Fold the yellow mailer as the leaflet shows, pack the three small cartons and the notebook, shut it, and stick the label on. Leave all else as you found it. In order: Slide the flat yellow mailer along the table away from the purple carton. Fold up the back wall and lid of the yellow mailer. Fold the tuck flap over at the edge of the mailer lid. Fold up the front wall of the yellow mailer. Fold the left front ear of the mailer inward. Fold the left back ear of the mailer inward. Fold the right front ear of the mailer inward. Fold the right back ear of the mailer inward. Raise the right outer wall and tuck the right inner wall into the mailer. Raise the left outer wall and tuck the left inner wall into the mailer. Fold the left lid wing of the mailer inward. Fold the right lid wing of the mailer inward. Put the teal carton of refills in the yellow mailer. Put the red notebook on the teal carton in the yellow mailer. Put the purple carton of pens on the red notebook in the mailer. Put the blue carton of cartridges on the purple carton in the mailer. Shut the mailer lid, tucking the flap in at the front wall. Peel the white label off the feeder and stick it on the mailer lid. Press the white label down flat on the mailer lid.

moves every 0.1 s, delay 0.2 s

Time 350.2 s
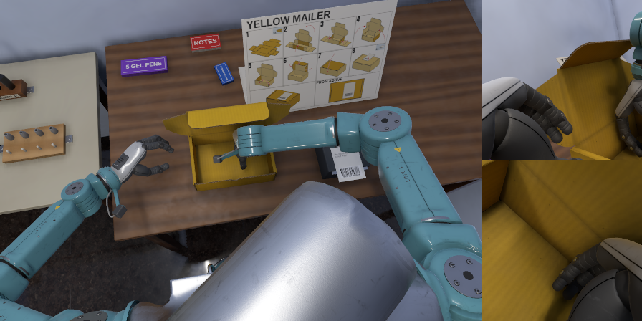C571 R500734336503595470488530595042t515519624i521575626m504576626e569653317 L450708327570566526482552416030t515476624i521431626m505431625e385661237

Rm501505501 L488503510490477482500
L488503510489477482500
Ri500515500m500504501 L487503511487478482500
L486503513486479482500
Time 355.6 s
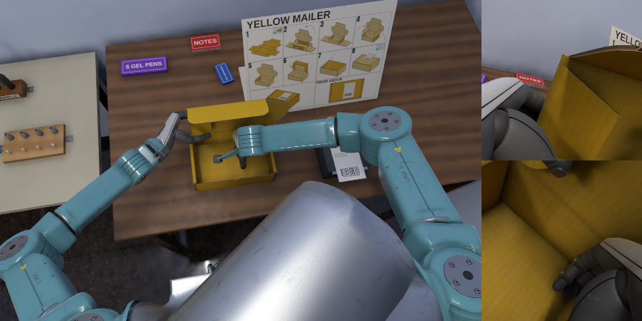C571 R500734336503596470488530595041t515519624i521574625m504575625e569653317 L474709349588544519521500402026t516478625i521437625m504438625e398668260

Li500503500m500502500
Rm499500500 Li500504499
Lt500495499i500505499m500502500
Ri501513501 Lt500494499m500502500
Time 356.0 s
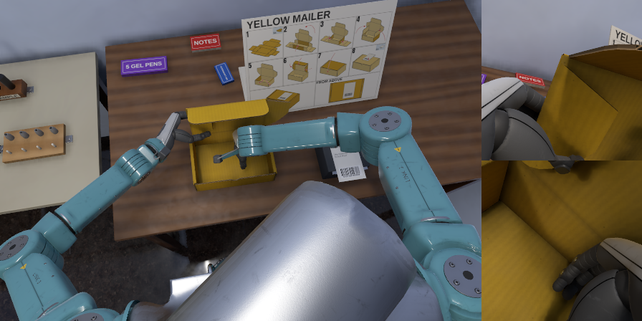C571 R500734336503595470488530595041t515519624i521574625m505575625e569653317 L474709349588544519521500402019t516473624i521439625m504438625e398668260

hold
Lt500493499i499505499m500503500
Li499506498m500503499
Lt501494499m500504499
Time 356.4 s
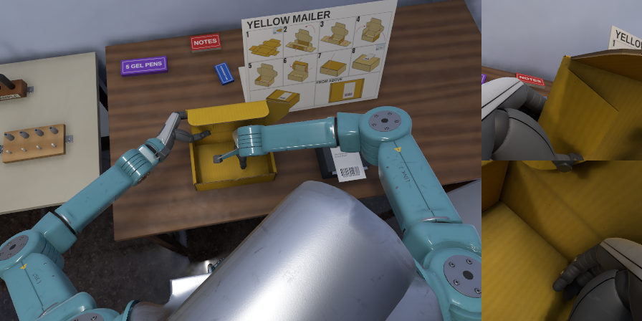C571 R500734336503595470488530595040t515519624i521574625m504574625e569653317 L474709349588544519521500402015t515470624i521441625m504440625e398668260

Lt501494499i500506499m500504499
Rm500501501
Lt501494498m500503499
Lt500495499i500504499
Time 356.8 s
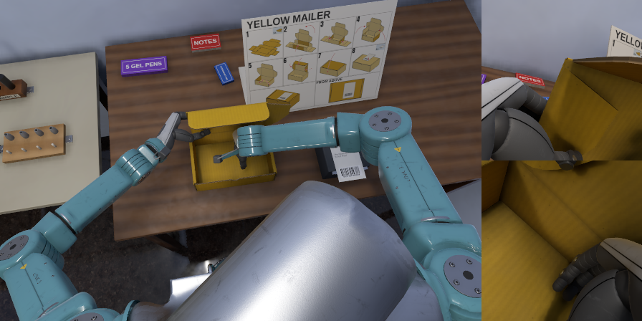C571 R500734336503595470488530595040t515519624i521574625m504574625e569653317 L475709349588544519521500402008t516467624i521444624m504443624e399668260

Rt500501500i500507501m500498500 Lt500497499i500502499
Rt500505500i500497500m500495499 Lt500499500i500501500m500501500
Ri500496500 Lt500501500i500499500m500499500
Rt500502500i500499500m500499500 Lt500501500i500499500m500498500
Rt501511498i500493499m500497499 Lt500502500i500498500m500498500
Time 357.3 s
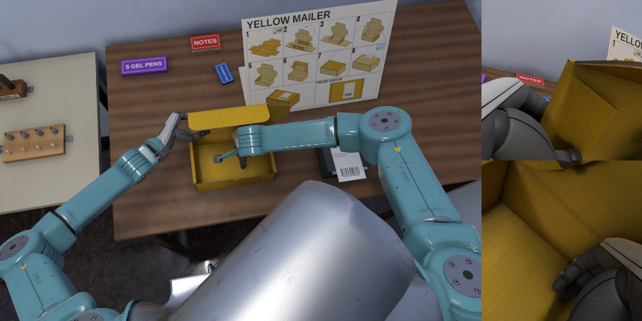C571 R500734337503596470488530595037t515520624i521573625m504572626e569653317 L474709349588544519521500402007t516467624i521445624m504444624e398668260

Rt502520495i499488498m500493498 Lt500502500i500497500m500497500
Rt502521494i499487498m500493498 Lt500504500i500495500m500495500
Rt499492502i500506502m500504502 Lt500510500i500487501m500488501
Ri501512503m500509503 Lt500515500i500485501m500486501
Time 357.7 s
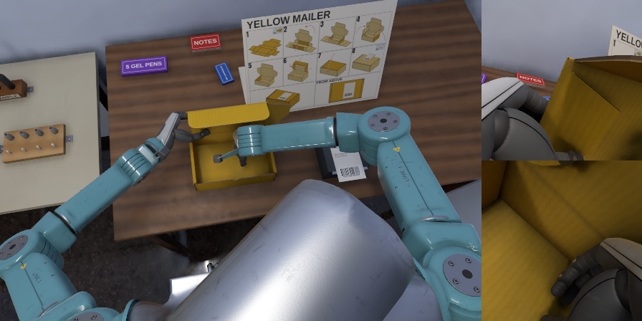C571 R500736336503595470488531595017t516532623i521564623m504565623e569654317 L474709349588544519521500402012t516470624i521443625m504442624e398668260

Ri501515504m500511504 Lt500514499
Rt500494501i501516504m500510504 Lt500510499
Ri501516503m500510504 Lm500498500
R501507500499500500500i501518503m500511504 Lt500502500i500499500
